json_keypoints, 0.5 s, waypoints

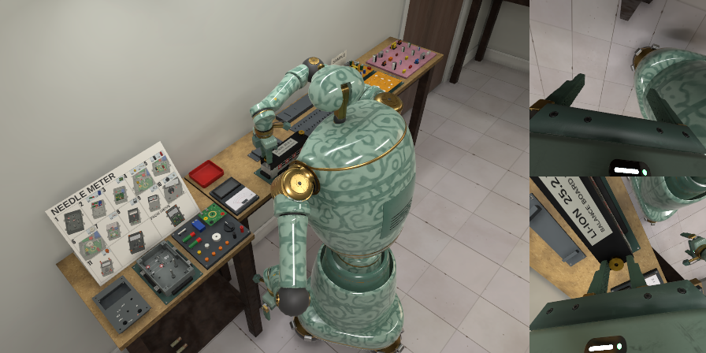R 405 64 897, 0 -1 -100, -95 32 -1, 31. L 109 341 497, 0 0 -100, 1 -100 0, 110. Base. Camera -459 844 1983, 53 -46 -71, -71 -70 -7
{"right": {"points": [404.2, 66.0, 1017.3, 428.9, 56.0, 897.5, 380.5, 72.6, 897.1]}, "left": {"points": [109.0, 340.5, 617.3, 109.0, 275.7, 497.2, 108.0, 405.7, 497.4]}, "base": [0.0, 0.0, 0.000]}

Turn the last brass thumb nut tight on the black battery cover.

{"right": {"points": [403.6, 65.1, 1017.1, 420.8, 82.4, 896.8, 387.4, 43.6, 897.3]}, "left": {"points": [108.6, 340.6, 617.3, 108.5, 275.6, 497.3, 108.5, 405.6, 497.3]}}
